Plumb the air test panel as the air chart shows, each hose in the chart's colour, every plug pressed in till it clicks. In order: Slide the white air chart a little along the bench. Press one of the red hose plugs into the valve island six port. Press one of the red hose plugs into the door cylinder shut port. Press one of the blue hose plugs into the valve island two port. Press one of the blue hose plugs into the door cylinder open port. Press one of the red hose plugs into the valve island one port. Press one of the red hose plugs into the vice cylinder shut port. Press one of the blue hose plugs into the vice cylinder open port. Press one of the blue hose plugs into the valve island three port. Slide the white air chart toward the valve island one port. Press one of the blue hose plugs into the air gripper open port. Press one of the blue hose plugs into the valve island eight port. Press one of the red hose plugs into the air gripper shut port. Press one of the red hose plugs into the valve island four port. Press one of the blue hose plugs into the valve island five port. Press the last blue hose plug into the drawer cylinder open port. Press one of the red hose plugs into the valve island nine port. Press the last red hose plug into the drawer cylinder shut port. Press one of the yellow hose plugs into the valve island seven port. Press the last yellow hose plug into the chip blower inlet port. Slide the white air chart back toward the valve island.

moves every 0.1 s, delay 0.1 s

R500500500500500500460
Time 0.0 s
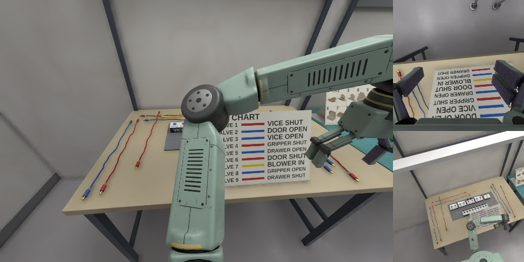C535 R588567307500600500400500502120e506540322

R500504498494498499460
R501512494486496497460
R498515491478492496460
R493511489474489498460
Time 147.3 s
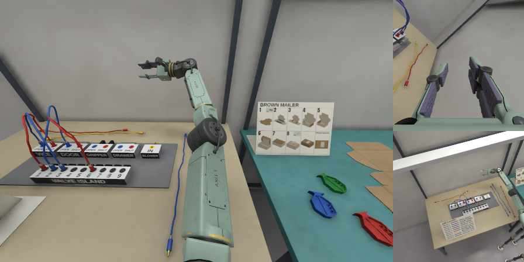C535 R436543431405517526502419558040e509567332

R525548502516500463500
R528549500514498463500
R532552500512495463500e510488495
R536554499511493462500
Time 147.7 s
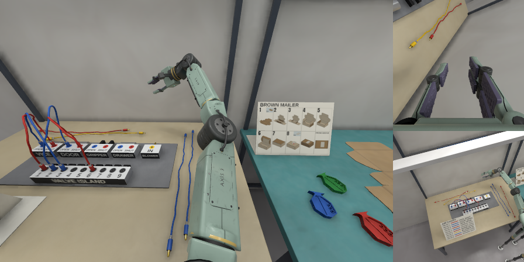C535 R448564431425557533456419539040e516563330

R542558498509492461500
R546559497506490463500
R550559496503489465500
R553559494500488465500
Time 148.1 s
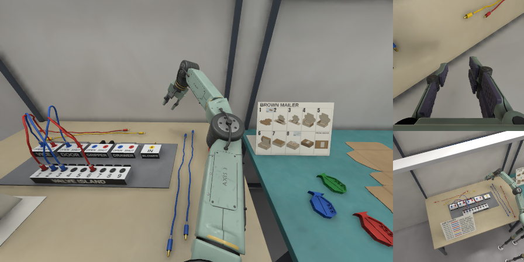C535 R467590430460586532415453521040e521562329

R553555492497487469500
R551552491495487472500
R543544490495489477500
R533532491495492483500
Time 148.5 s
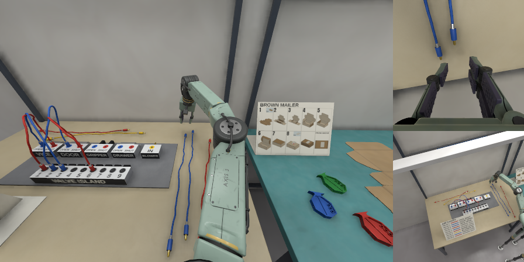C535 R489612427493597524400492506040e525566329

R517517494497495491500
R505506498
hold
hold
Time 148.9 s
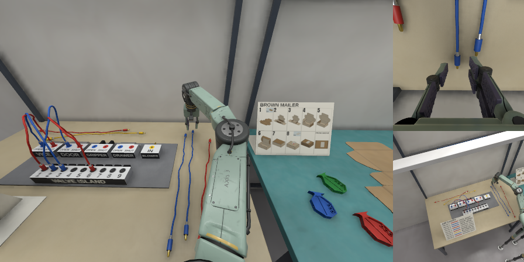C535 R493616426500598521400500501040e526567329

hold
R500500500
R500503500500500500483
R501508499
R502514499
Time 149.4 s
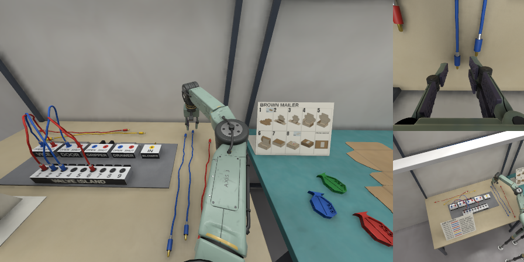C535 R493618425500598521400500501036e526567329

R502519500
R501519500
R500517499
R500512499
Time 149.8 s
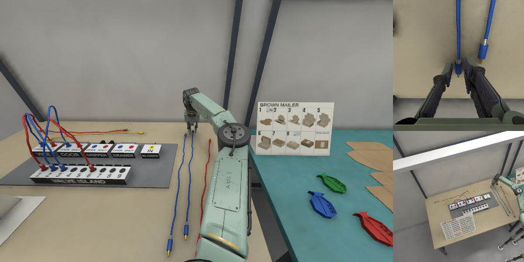C535 R494625425500598521400500501023e528571329

R500508500
R500504501
hold
R500502500500501500477
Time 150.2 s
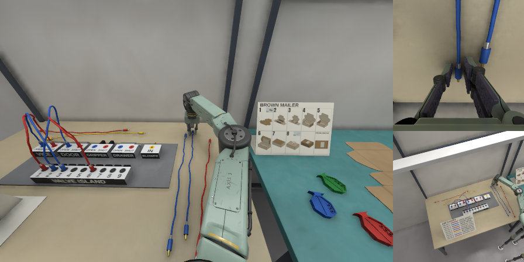C535 R494627425500598521400500501023e529572329

hold
hold
hold
hold
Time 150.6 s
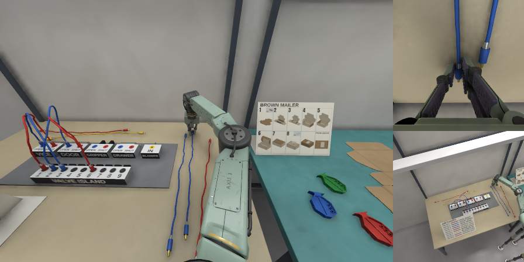C535 R493627425500598521400499502014e529572329

hold
hold
hold
hold
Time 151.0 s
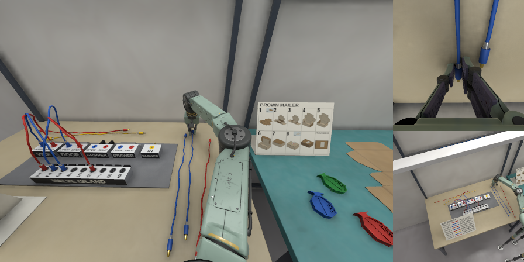C535 R494627425500598521400499502014e529572329

hold
R498489492499501499500
R495476483497502500500
R487468474495505500500
R478469467491508501500
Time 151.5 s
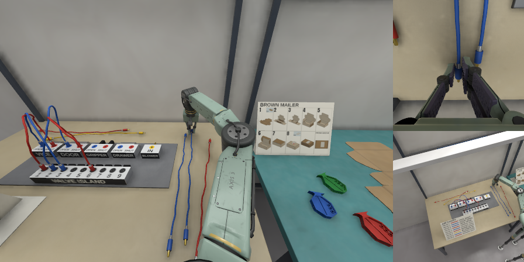C535 R491619419501598518400500506014e531566327

R469474463487511501500
R463478461485514502500
R457481459483515504500
R456483459482516505500
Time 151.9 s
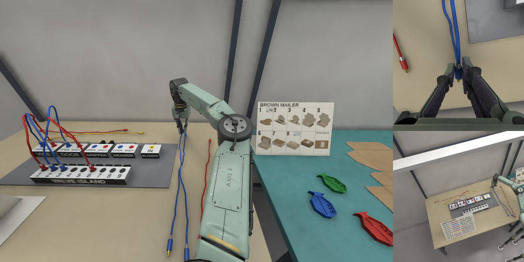C535 R476609402499600498403500524014e525561328

R456486461481515506500
R453486463480515508500
R450488465479514509500
R449489469479514511500
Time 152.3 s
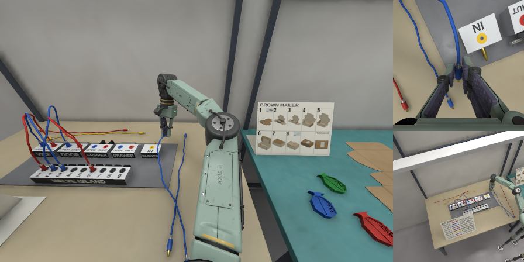C535 R457603387486595473411500545014e516563330

R447491474479514512500
R447492479480514514500
R445494484480513515500
R445495489481513516500
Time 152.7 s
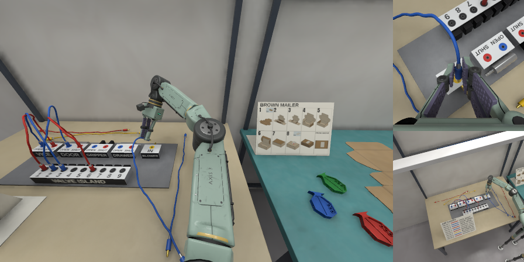C535 R434600377462579452421500562014e507570333

R441496494482514517500
R441496499483514517500e480521502
R440496503486514516500
R439497507488516515500
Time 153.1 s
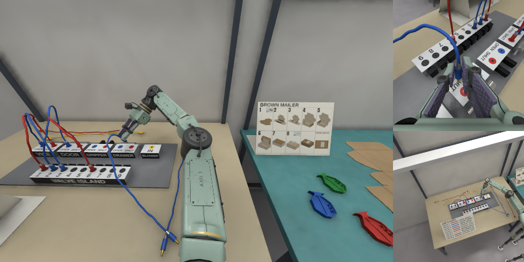C535 R409598376436554445435500576014e496579334

R440497509491517514500
R444498510493518512500
R447501510495518511500
R451504510497517509500
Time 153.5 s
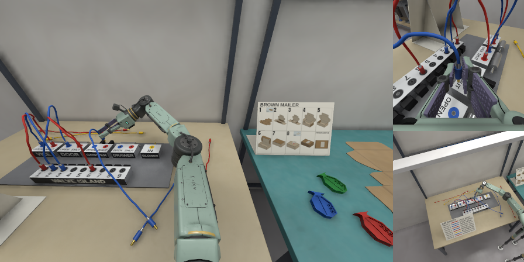C535 R385597379416535457455501589014e490587334

R460510509498514507500
R469515507499511506500
R480519504499508504500
R490518502500505502500
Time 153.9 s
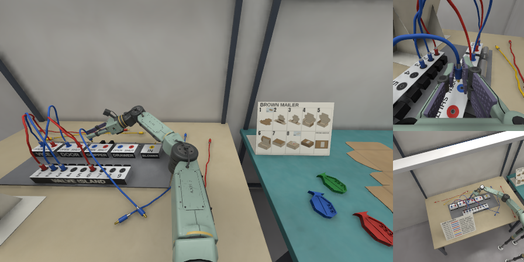C535 R371603382408526470469500595014e488594333

R497512502
hold
hold
hold
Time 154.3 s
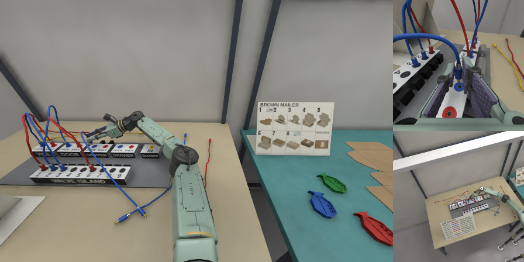C535 R370606382407526472471500596014e488597333

hold
hold
hold
hold
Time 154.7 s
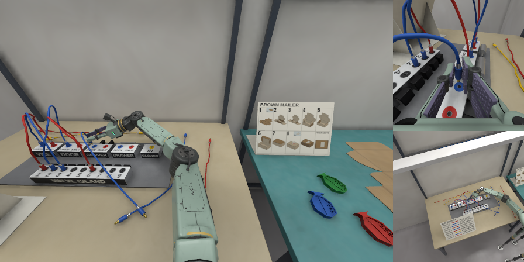C535 R370606382407526472471500596014e488596333

R501504501499500501500
R502509503499500503500
R501510502
R500508501
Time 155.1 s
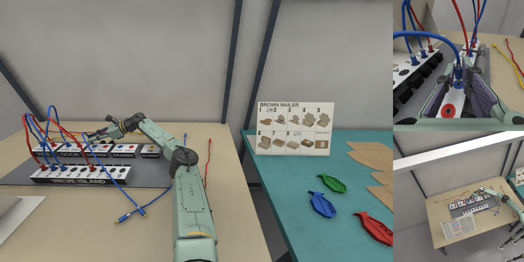C535 R371609383407523472471500596014e488599333

R500505500
R500506500
R500509500500500499500
R499511500
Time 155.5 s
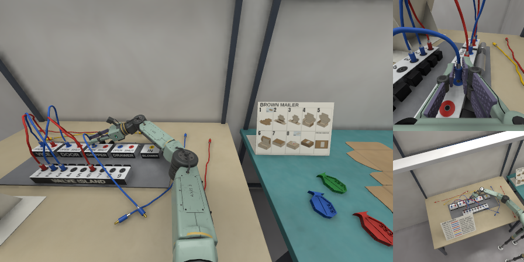C535 R371611383407523472471500596014e488600333

R499516500500500497500
R499519500501500496500
R498524499
R498528499
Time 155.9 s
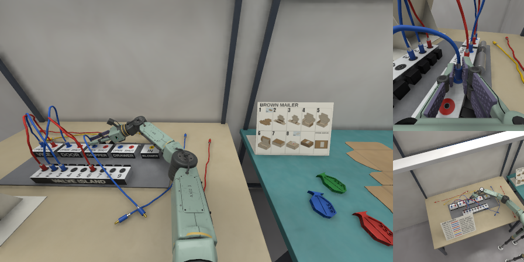C535 R370613384407524473472499596014e487602333

R498525499
R498522499
hold
hold
R498511499499499497500
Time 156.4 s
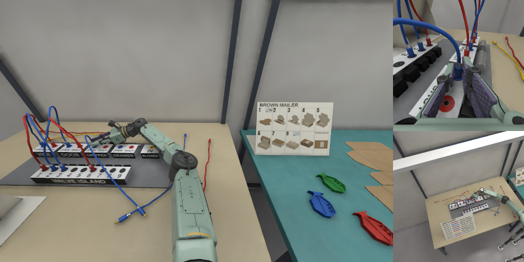C535 R370614384406522473472498596014e487603333

R499502499498499498510
R499500499498500498509
hold
R499500500500500499500
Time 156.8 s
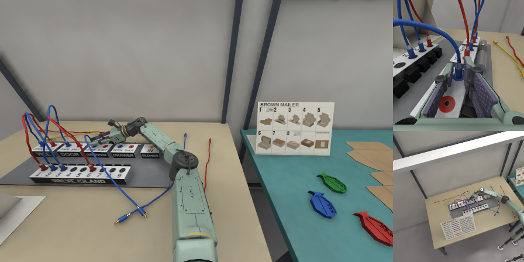C535 R371614383407523472472500596023e488602332

R502499501
R513495503501500498500
R527488506501501496500
R537481504503502490500e539474506
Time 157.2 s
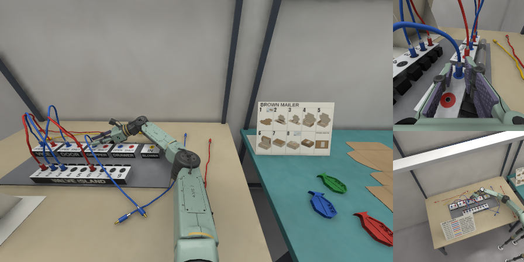C535 R376612384407526473472500596023e493600333

R541477499504503484500
R537477492505504478500
R532479488506505475517
R528481484506506473500
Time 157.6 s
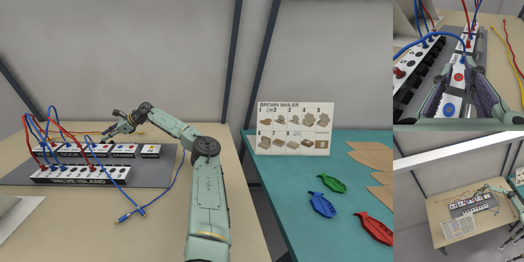C535 R392602382417554482479500598023e511580334

R527485481504507473500
R530488477503508474500
R536491472503509475500e514446481
R540498467502509478500e521466483
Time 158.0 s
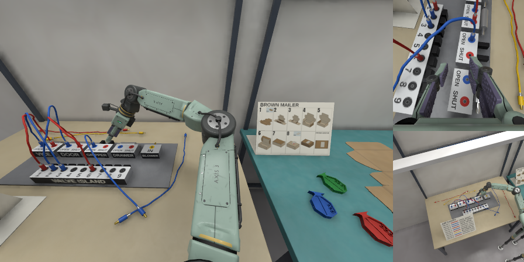C535 R405597372442581495491500600040e517554327

R543505463501508481500e527486488
R543511462499508485500e532503492
R541514461499508488500e533514495
R537514459499508489500e529512494
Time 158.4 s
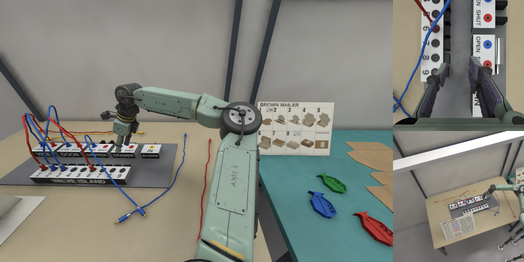C535 R424601356462592502504499600040e531553323

R533513456498510488500e522507494
R530510452497513486500e512503496
R528507449496515484500e503499498
R525505448494517482500e492497502
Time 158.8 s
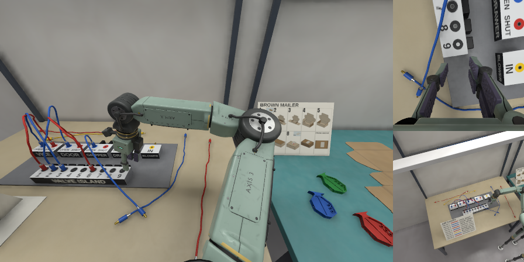C535 R437605336482598505523499597040e538554320

R522503449492518481500e485500507
R519504454492517482500e482502509
R516506461492514484500e483498506
R513512467492512487500
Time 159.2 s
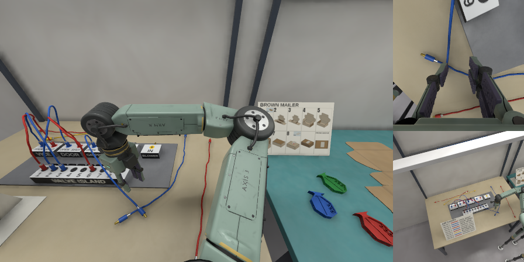C535 R446607317507600498546499589040e532553322

R510517474493510490500
R506519483494506493500
R503518492
R501511497498501499500
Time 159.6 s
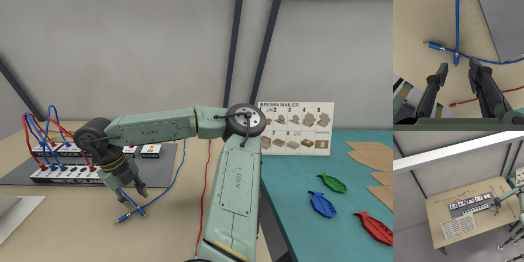C535 R450615309517598489555500584040e529553324

R500504499
R499500500500500500500
hold
hold
hold
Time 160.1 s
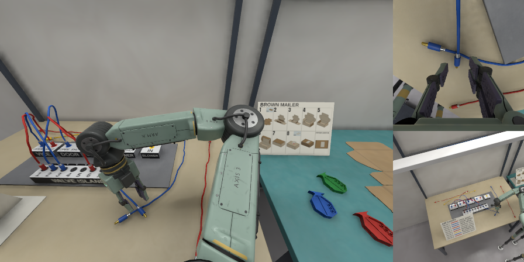C535 R449616309517598489555500583040e529553324

hold
R499500500
hold
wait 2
R500505499503502504483
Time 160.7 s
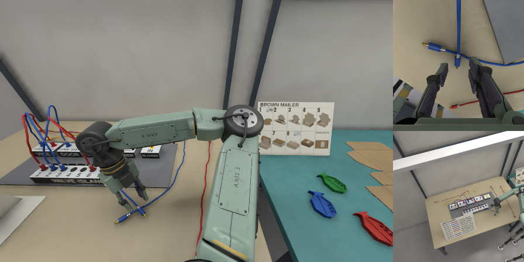C535 R449616309517598489555500583040e528553324

R501510499506504508500
R501515499507506510500
R501518499507505510500
R500517499504503506500
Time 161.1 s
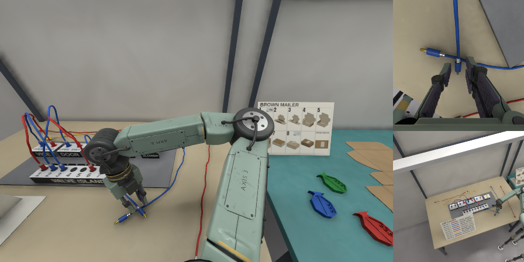C535 R449622309504600497561500579023e536555322

R500513500
R500510500
R500507500
hold
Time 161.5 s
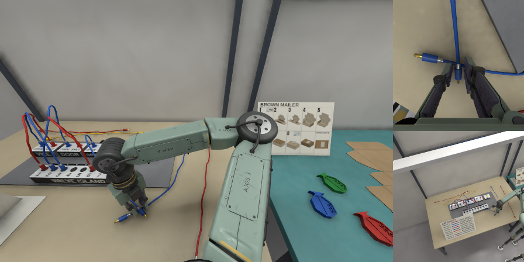C535 R449626309502600498562500579023e537557322

R500502500
R500502500500500500477
hold
R500501500
